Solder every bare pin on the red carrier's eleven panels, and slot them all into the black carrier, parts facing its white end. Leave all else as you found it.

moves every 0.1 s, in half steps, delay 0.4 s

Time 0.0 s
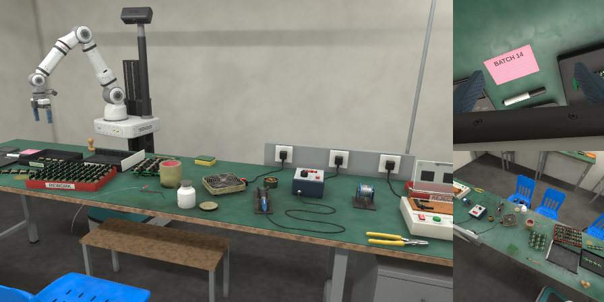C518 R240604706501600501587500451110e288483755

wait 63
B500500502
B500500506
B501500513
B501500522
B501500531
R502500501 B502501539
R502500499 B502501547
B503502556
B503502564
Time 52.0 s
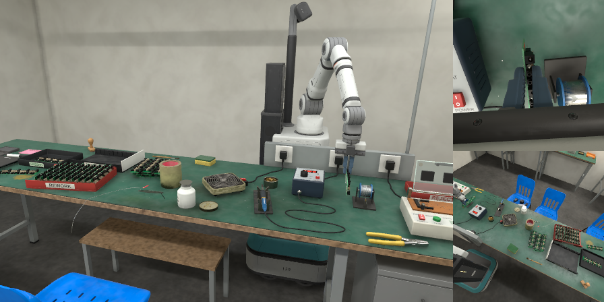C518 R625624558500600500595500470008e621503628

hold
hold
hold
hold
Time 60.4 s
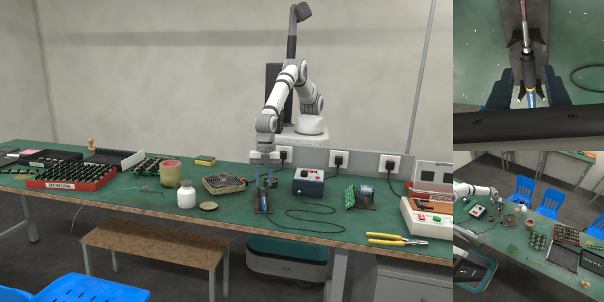C518 R539629537498598480600501496036e577526620

hold
hold
hold
hold
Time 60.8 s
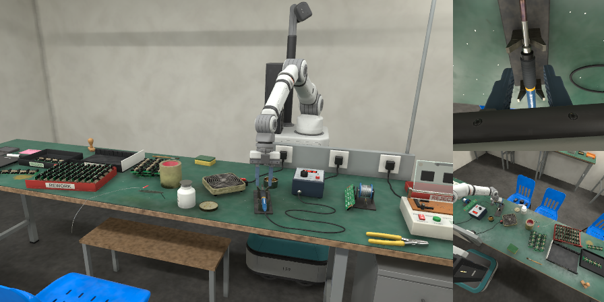C518 R539629537498598480600501496036e577525620

hold
hold
hold
hold
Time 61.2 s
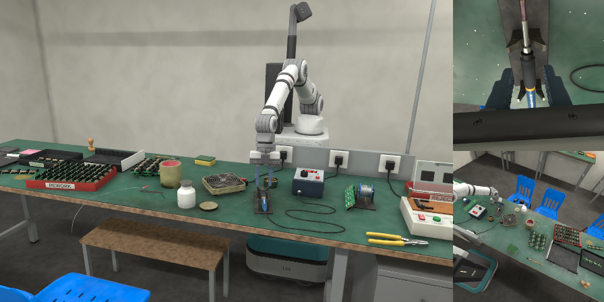C518 R539629537498598480600501496036e577525620

hold
hold
hold
hold
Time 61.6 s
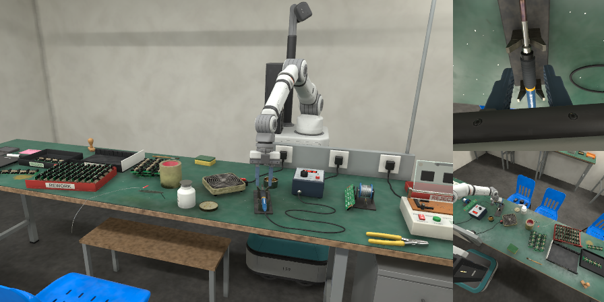C518 R539629537498598480600501496036e577525620

hold
hold
hold
hold
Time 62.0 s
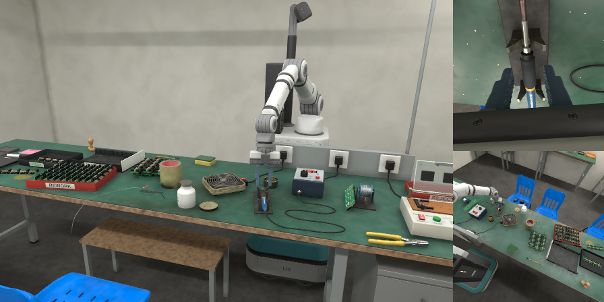C518 R539629537498598480600501496036e577525620

hold
hold
R500518492499500498500
R500538485499502498500
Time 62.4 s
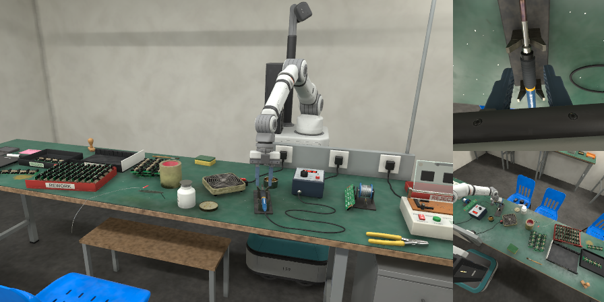C518 R539629537498598480600501496036e577525620

R498546485
R499540487
R501536490
R500534494
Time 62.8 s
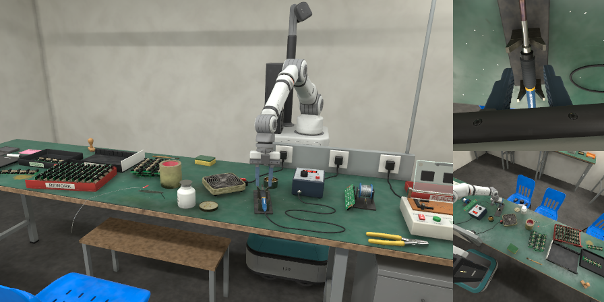C518 R539630536499598479600500496036e577527620

R499520496
hold
hold
R502500501500500500464
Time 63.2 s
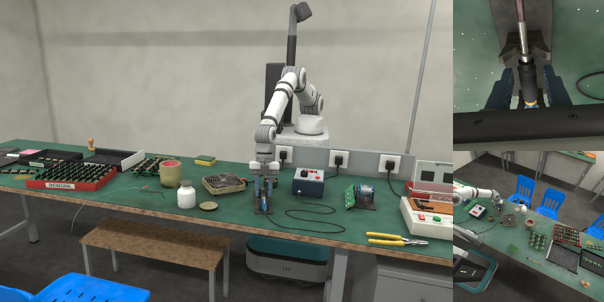C518 R538639533499598479600500495036e576534616

hold
hold
R500498500
hold
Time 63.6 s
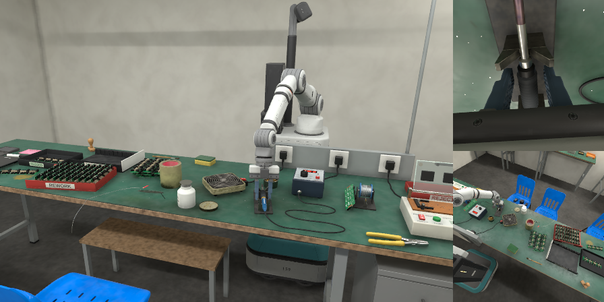C518 R538642533499598479600500495036e575536616

hold
hold
hold
hold
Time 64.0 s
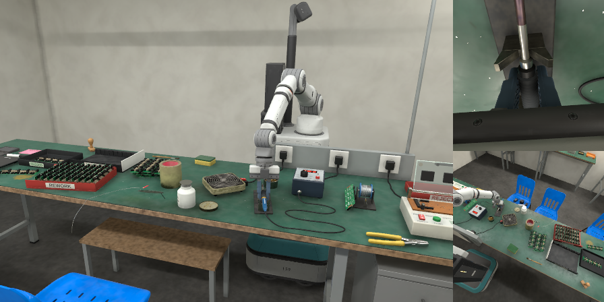C518 R538642533499598479600500495020e575536616

hold
hold
hold
hold
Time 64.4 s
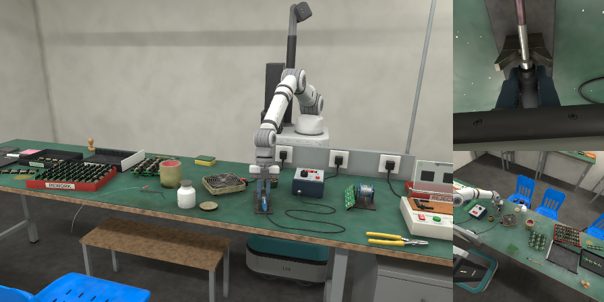C518 R538642533499598479600500495019e575536616

hold
hold
hold
hold
